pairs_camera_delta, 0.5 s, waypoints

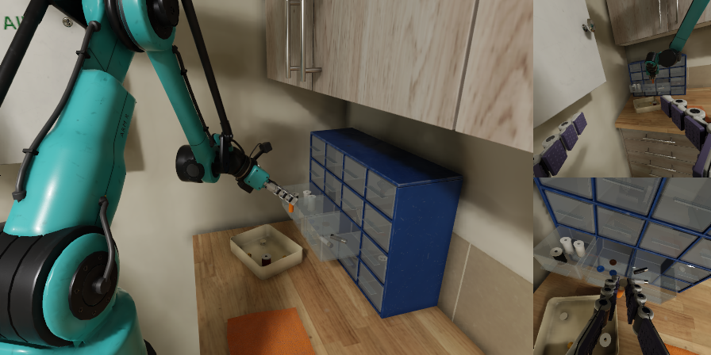R 64 57 915, 74 48 47, 34 34 -88, 12. L -592 4 709, 82 -17 54, 57 27 -78, 116. Camera 625, -3 -93 -37

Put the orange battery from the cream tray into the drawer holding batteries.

R: position x=+103 y=+28 z=-39 rotation rx=-0.2 ry=+4.2 rz=+3.4 grip=-12 | L: position x=+0 y=+0 z=+0 rotation rx=+0.0 ry=-0.1 rz=+0.0
